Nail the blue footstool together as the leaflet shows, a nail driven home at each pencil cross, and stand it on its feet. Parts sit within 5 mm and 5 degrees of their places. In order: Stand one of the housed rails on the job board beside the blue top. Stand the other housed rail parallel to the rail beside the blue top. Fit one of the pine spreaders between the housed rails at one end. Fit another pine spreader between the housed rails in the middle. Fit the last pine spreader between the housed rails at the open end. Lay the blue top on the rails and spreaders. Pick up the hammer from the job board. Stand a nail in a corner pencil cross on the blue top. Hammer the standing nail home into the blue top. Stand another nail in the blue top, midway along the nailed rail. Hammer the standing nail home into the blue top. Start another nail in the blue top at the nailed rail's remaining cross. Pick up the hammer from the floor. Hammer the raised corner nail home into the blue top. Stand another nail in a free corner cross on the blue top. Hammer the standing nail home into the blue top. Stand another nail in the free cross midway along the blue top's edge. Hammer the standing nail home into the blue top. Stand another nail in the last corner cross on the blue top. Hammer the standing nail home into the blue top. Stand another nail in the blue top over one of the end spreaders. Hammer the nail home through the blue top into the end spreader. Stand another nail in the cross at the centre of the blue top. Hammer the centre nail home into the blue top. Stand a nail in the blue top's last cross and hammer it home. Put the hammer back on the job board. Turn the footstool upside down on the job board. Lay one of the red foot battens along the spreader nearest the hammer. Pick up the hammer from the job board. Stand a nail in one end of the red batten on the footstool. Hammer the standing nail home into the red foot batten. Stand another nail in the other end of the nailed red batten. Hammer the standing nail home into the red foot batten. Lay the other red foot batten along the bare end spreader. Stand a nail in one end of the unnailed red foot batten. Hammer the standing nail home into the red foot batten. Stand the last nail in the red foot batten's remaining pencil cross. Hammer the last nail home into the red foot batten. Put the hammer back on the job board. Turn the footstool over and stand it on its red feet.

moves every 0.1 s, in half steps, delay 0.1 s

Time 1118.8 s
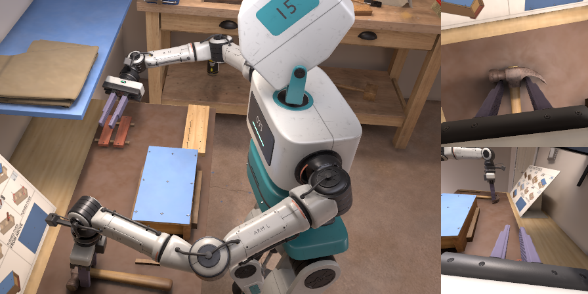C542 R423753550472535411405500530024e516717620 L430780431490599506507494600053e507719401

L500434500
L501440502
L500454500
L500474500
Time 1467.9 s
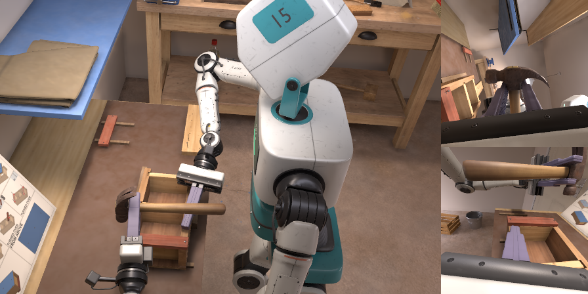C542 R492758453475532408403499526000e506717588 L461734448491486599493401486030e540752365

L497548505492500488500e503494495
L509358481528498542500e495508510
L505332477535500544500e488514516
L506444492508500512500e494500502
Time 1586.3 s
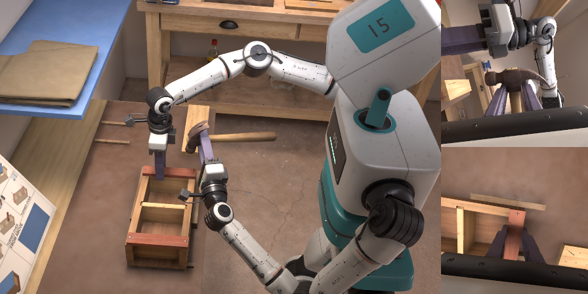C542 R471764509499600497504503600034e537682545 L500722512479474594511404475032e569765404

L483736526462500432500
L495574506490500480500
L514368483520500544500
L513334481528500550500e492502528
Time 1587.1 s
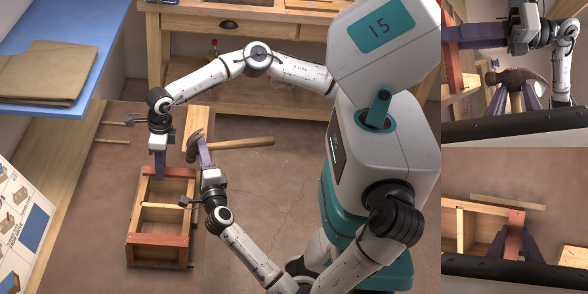C542 R471764509499600497504503600034e537681545 L498742515475489596488402486033e569765401

L514372485518502543500e494500514
L513374488504502541500
L512484498468500504500
L502560499461498483500
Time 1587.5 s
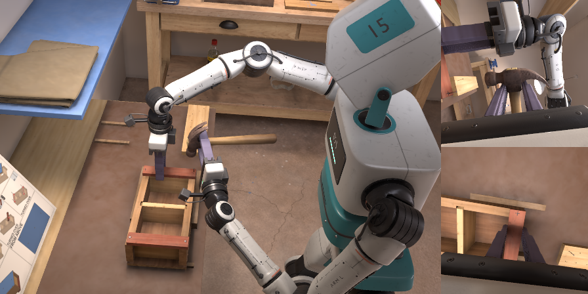C542 R471764509499600497504503600034e537682545 L501730513478491597504400492032e563760395

L497530499482498491500
hold
L502496499500500500500
hold
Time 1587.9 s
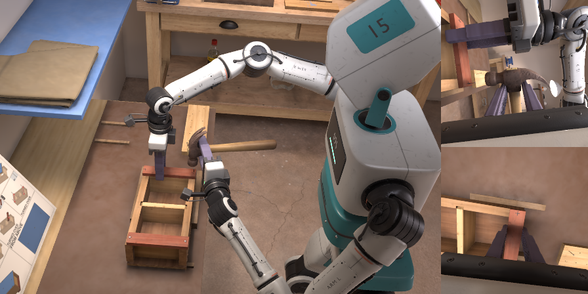C542 R471764509499600497504503600034e537681545 L501734513477500597500400500032e561757391

hold
L498490501505500503500
L498454501525502513500e530534543
L499418498545504523500e556558589
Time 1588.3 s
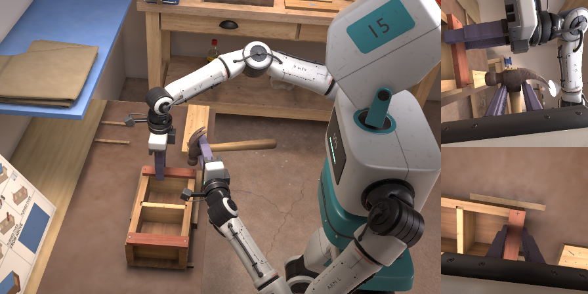C542 R471764509499600497504503600034e537681545 L500730513478491597504400492032e563760395

L496428495542502520500e548544584
L497466497
L491584511490498476500
L484732528462500432500
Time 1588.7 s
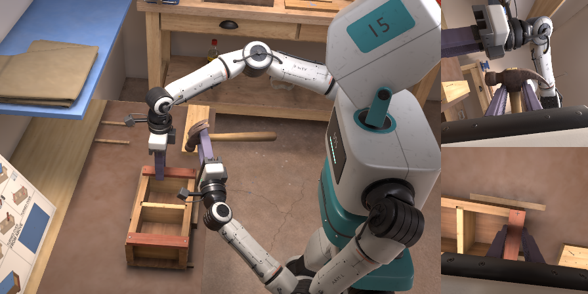C542 R471764509499600497504503600034e537681545 L499728513478477595506403478032e570766404

L490648514477500459500
L508392487517500532500
L513338481523498552500e487500519
L508376487517498532500e482494510
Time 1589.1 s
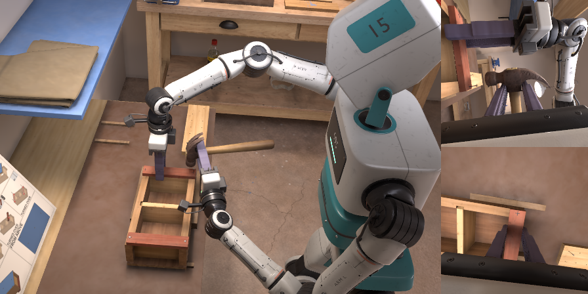C542 R471764509499600497504503600034e537681545 L500724513479473594510404475032e570766406

L496566508488500481500e502498479
L483728526462502432500e505496463
L490642514478500459500e506500479
L506392486517498532500e499502515
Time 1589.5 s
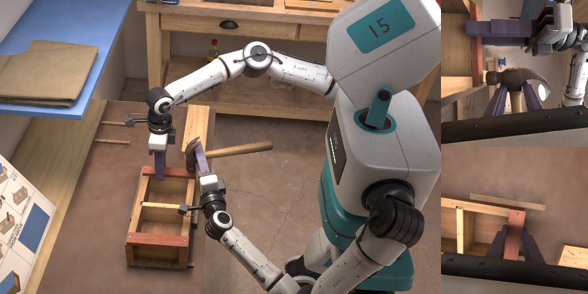C542 R471764509499600497504503600034e537682545 L498742515475487596489402484032e570766402

L513338481523500553500e491500524
L510372486519500534500
L496562508488500481500
L481726525462500432500
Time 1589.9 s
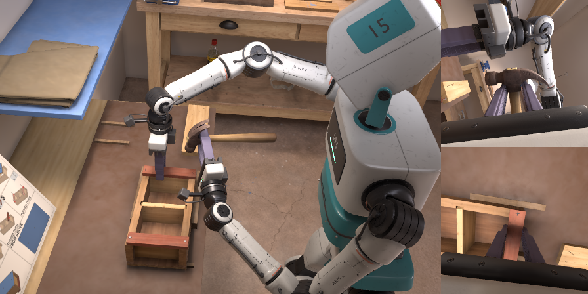C542 R471764509499600497504503600034e537682545 L500728514478478595505402479032e569766404

L489642512479500460500
L508390487519500534500e499500515
L514336483525500551500
L508372487519498532500
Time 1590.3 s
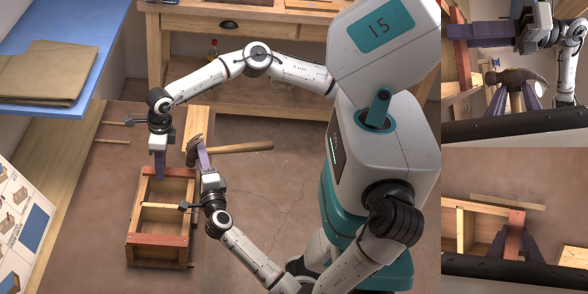C542 R471764509499600497504503600034e537681545 L500724513480473594509404475032e570766406

L495562506488500481500
L483726524462500434500
L490642514479500460500
L508388487519500534500
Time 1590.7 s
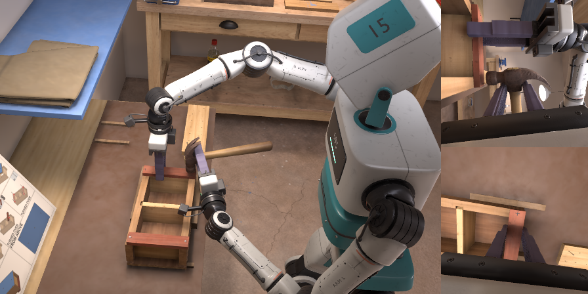C542 R471764509499600497504503600034e537681545 L498742515475489596489402486032e570765402

L515336481528500554500e496504528
L510370484521500533500
L496560508490500482500
L483724526464500434500
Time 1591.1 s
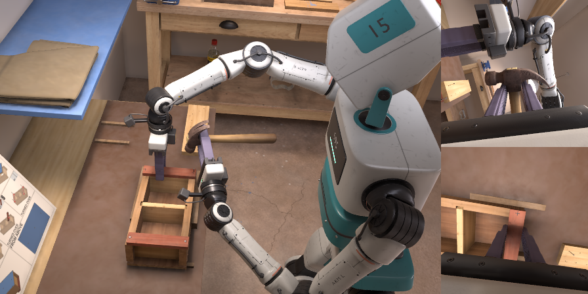C542 R471764509499600497504503600034e537682545 L499728513478478595505402479032e569766404

L490642514479500460500
L508390487517500532500
L513336481523500552500e487498519
L508372485519498532500e483492512
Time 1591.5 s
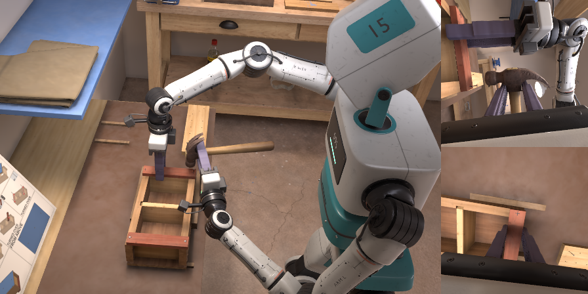C542 R471764509499600497504503600034e537681545 L500724513480474594509404475032e570766406

L495562506488500481500e502498480
L483726526462500434500e505496463
L490642514479500460500e506500479
L508386487519500534500e500504519
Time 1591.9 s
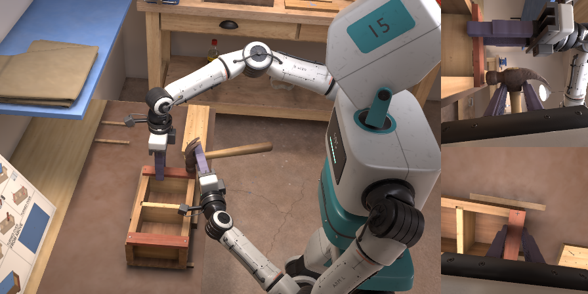C542 R471764509499600497504503600034e537682545 L498743515475490596488402487032e569765401

L515332481530500554500e500508534
L510370484522498535500
L495562506490500482500
L481726525464500434500
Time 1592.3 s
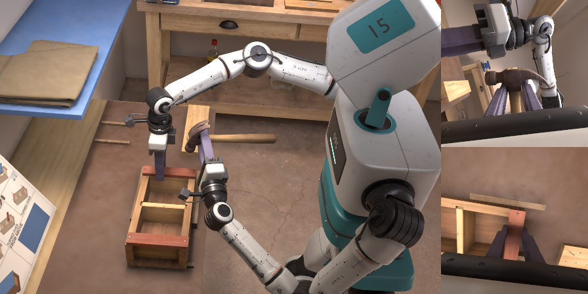C542 R471764509499600497504503600034e537682545 L499728513478478595505402479032e569766403

L490642514479500460500
L508386487517500534500
L517332480528500554500e496504528
L510370484521500533500e488496516
